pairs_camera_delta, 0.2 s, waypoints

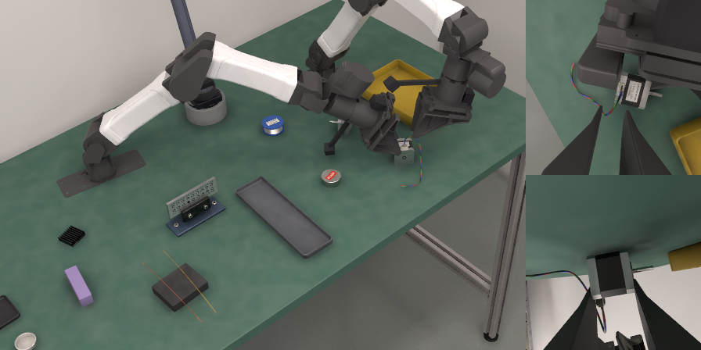R 289 -65 1749, 88 33 33, -2 -69 73, 40. L 324 -96 1693, -16 78 61, -2 -62 79, 23. Camera 1190, -8 -74 -67

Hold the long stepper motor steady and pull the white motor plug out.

R: position x=-1 y=+1 z=-1 rotation rx=-0.2 ry=-2.5 rz=-1.9 grip=-10 | L: position x=-3 y=+4 z=+6 rotation rx=+0.0 ry=-1.2 rz=+1.5 grip=-2
